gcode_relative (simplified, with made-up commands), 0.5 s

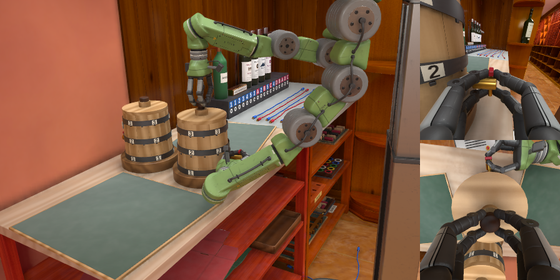R 569 73 282, 0 1 -100, 14 99 1, 12, tips 19 -14 146, 18 14 146, -18 15 146, -18 -15 146. L 429 97 89, -4 -100 -1, -100 3 5, 2, tips 18 11 146, 18 -8 147, -18 -9 146, -18 10 146. Base. Camera 90 1394 643, 31 -89 -34, -95 -31 -5

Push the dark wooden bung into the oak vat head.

T1 G91 G1 X0.0 Y0.2 Z6.3 A0.0 B0.0 C0.0 S18.9
T1 M100 (thumb) 0.2 -7.2 1.3
T1 M100 (index) -1.0 9.1 1.4
T1 M100 (middle) -1.0 8.1 1.3
T1 M100 (ring) -1.0 -8.1 1.3
T2 G91 G1 X3.4 Y-0.8 Z-0.1 A0.6 B0.3 C0.0 S0.0
